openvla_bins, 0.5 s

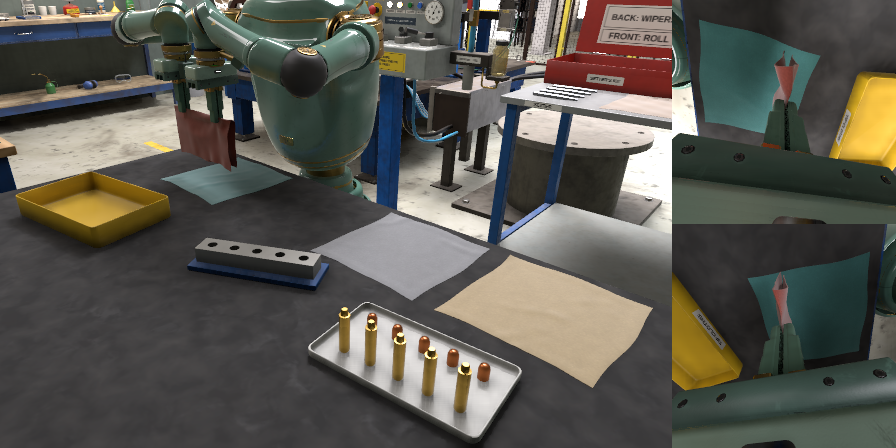R -387 -298 1295, 0 90 43, 68 -31 66, 2. L -282 -252 1197, 0 90 44, -69 32 -65, 2. Base. Camera 486, 0 -90 -44

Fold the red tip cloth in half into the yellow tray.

92 144 97 110 116 138 0 95 143 99 110 115 138 3 128 128 128
